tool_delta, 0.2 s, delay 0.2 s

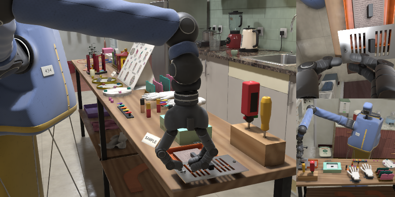R 85 396 782, -1 100 0, 99 1 13, 16, tips 0 -20 159, 15 19 160, -15 18 160. Base. Camera 1300, -1 25 97, 100 4 0

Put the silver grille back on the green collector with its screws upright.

R507500507499500500499t500500500i500500500m500500500 B500500500
